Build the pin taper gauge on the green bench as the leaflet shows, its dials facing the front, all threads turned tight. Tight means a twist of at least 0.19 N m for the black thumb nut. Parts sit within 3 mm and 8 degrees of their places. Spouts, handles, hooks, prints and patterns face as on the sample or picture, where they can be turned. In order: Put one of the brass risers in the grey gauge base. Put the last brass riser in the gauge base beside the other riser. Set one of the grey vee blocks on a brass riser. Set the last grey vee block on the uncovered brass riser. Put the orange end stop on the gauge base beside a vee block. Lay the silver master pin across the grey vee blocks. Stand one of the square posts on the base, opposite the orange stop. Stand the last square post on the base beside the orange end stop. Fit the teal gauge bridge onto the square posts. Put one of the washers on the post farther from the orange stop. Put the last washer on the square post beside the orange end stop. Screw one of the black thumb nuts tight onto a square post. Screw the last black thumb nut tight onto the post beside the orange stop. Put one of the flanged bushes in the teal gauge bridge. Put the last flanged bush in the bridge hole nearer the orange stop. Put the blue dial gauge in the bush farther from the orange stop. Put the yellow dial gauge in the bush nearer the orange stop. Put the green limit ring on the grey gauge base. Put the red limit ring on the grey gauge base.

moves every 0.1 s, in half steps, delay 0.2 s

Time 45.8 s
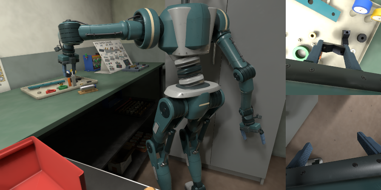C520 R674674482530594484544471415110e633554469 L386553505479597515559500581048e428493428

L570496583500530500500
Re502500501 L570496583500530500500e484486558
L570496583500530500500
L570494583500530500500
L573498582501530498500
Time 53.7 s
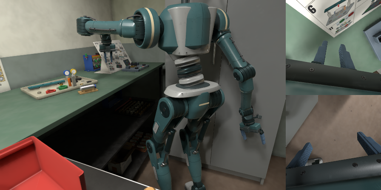C520 R674673482530594484544471415110e633554470 L428545560496599513593499537029e424485477

L435502430494470498500
L433504429494468498500
L435504430494468498500
L435504430495470496500
L435504430495470496500
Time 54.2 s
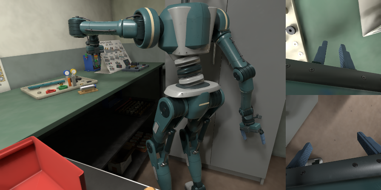C520 R674674482530594484544471415110e633554470 L411546540495600506578500563029e422487461

L435506430497468497500
L435508430497468497500
L435514430497470497500e504500467
L438522433497470497500
L450534446497476497500
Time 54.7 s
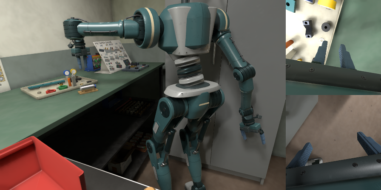C520 R674674482530594484544471415110e633554470 L393548521498600502556500583029e422489450

L465542463497484497500
L481534482498492499500
L494522493
hold
hold
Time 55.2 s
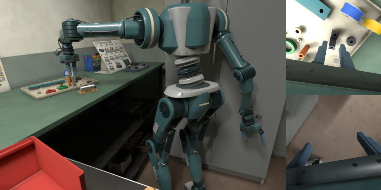C520 R674673482530594484544471415110e633554469 L383557510500600499542500591029e422491447

hold
L499508502500498500500
L499516504
L499530502501498498500
L499540502
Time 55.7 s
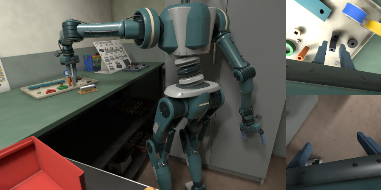C520 R674674482530594484544471415110e633554469 L383559510500600499541501591029e422491448

L500534500
L499518502
hold
L500502500
L500500500502500501481
